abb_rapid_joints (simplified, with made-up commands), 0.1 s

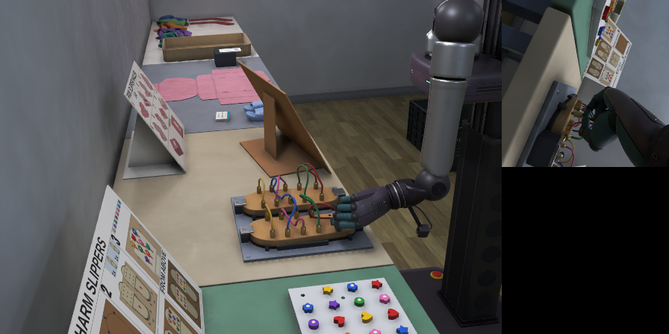R joints -64 82 -2 88 67 -69 -85, 473 327 62, 73 -60 -34, 64 77 3, 0, tips 17 40 105, 19 51 107, 6 43 65, -9 40 58, -21 40 53. Torso joints 825. Base. Camera 760 1369 689, -9 -90 -42, -99 12 -4
MoveAbsJ [-63.8,82.2,-2.5,88.0,67.0,-69.2,-84.5], v10, fine, tool0;
g_MoveTo 0.0;
Set_thumb [17.4,39.8,105.5];
Set_index [19.3,50.7,107.2];
Set_middle [6.4,43.5,64.7];
Set_ring [-9.4,40.5,57.7];
Set_little [-21.2,40.4,52.5];
Set_torso [824.8];
Set_base [0.0,0.0,0.0];

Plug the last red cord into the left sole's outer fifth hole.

MoveAbsJ [-63.9,83.3,-2.4,87.3,67.1,-69.2,-84.5], v80, fine, tool0;
Set_thumb [19.9,56.2,95.0];
Set_index [22.8,34.7,95.8];
Set_middle [6.3,43.9,63.6];
Set_ring [-9.9,41.3,56.4];
Set_little [-21.1,41.3,51.4];
